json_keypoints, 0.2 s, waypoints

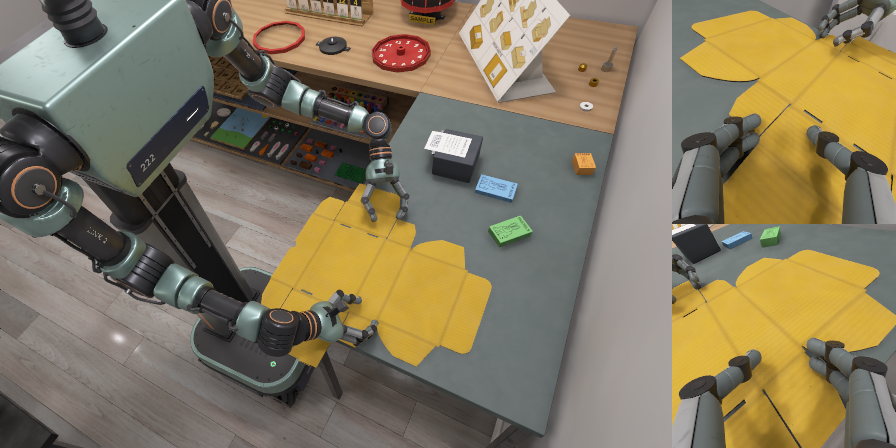R 508 -40 848, 45 65 -61, 76 -64 -12, 51, tips 0 -34 145, 12 33 146, -12 36 147. L 455 245 847, 36 -70 -62, -83 -54 12, 51, tips 0 34 146, 12 -33 147, -12 -35 147. Base. Camera 718 -388 1764, -33 49 -81, 90 42 -11
{"right": {"points": [453.9, -118.1, 921.4, 480.5, -17.2, 852.3, 534.6, -62.4, 843.7], "thumb": [0.0, -33.8, 145.3], "index": [11.5, 32.8, 146.4], "middle": [-11.5, 35.7, 146.5]}, "left": {"points": [411.3, 328.7, 921.4, 425.1, 225.8, 851.5, 484.3, 264.0, 843.0], "thumb": [0.0, 34.1, 145.9], "index": [11.5, -32.9, 146.7], "middle": [-11.5, -35.1, 146.8]}, "base": [0.0, 0.0, 0.000]}

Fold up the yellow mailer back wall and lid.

{"right": {"points": [434.3, -129.6, 916.7, 460.3, -28.5, 848.1, 513.1, -72.6, 838.3], "thumb": [0.0, -34.1, 145.4], "index": [11.5, 32.6, 146.4], "middle": [-11.5, 30.4, 146.5]}, "left": {"points": [395.7, 314.4, 919.2, 409.1, 211.6, 849.8, 466.0, 247.8, 840.6], "thumb": [0.0, 34.3, 145.9], "index": [11.5, -33.2, 146.8], "middle": [-11.5, -28.7, 146.8]}, "base": [0.0, -0.1, 0.000]}
